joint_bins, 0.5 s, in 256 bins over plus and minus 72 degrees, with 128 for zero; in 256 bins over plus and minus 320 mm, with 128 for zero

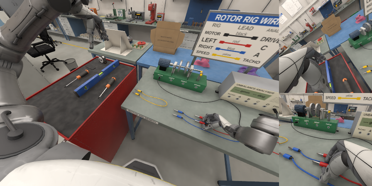R joints 44 89 -72 125 -150 26 -78, 482 -287 7, 8 49 -87, 99 -13 2, 7, tips 17 33 122, 19 65 122, 7 47 80, -11 43 71. L joints 58 79 -17 123 80 -99 52, 568 362 389, 0 0 -100, -100 0 0, 104, tips 9 10 133, 25 -112 135, 6 -113 135, -11 -113 131. Torso joints 727. Base. Camera 128 23 565, 65 19 -74, 28 -96 0

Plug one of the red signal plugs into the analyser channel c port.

126 128 129 128 126 128 129 0 128 132 127 129 123 127 128 128 128 128 128 128 128 128 128 128 128 128 128 255 128 128 128 128 128 128 128 128 128 128 128 128 128 128 128 128
